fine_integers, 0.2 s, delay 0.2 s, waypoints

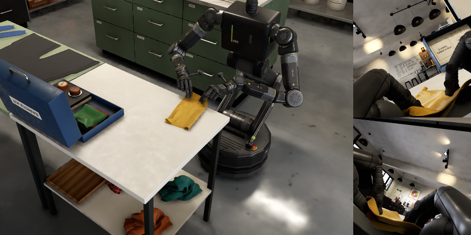R 545 -53 14, 61 60 -52, 46 26 85, 1, tips 15 37 125, 24 55 125, 6 50 127, -10 40 66, -21 39 59. L 543 27 16, 71 -33 -62, -64 7 -77, 0, tips 12 -38 125, 25 -48 125, 5 -51 125, -10 -43 56, -22 -42 51. Base. Camera 1829 758 1044, -65 -45 -61, -59 81 3
54549,-5323,1416,11215,22208,13253,82,1505,3694,12521,2426,5503,12538,627,5049,12678,-989,4028,6635,-2138,3868,5938,54308,2700,1621,-15709,19754,-10975,0,1245,-3816,12518,2529,-4750,12485,461,-5124,12522,-1046,-4321,5576,-2191,-4162,5094,0,0,0

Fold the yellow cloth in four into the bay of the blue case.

54517,-5313,1212,11221,22209,13245,73,1502,4085,12370,2361,4681,12419,604,4643,12571,-992,4015,6642,-2111,3870,5938,54310,2669,1656,-15709,19755,-10968,48,1738,-6362,11471,2065,-3786,12064,556,-4044,11931,-1068,-4356,5547,-2121,-4085,5126,0,-35,7
